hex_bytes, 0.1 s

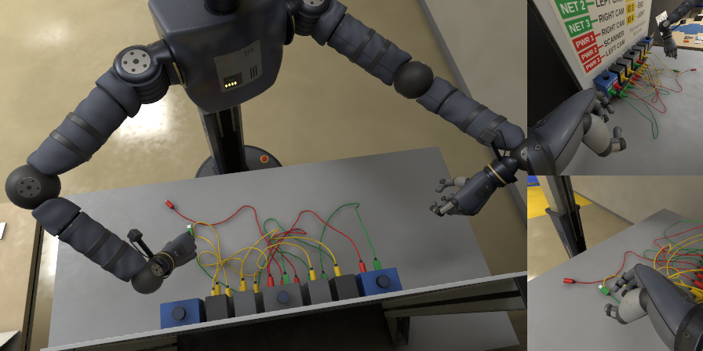R -253 995 232, -34 89 31, 82 12 55, 14, tips 15 26 124, 15 67 125, 6 44 74, -10 40 66, -21 40 60. L 443 811 301, -41 88 23, 49 0 87, 16, tips 17 -25 106, 17 -69 107, 7 -44 74, -10 -40 66, -22 -40 59. Base. Camera 1108, 1 91 41, 100 -1 0

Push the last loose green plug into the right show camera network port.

7F17F783678687E894D9F800800800800800800800800800800800800800800800800800800800800800D58800800800800800800800800800800800800800800800800800800
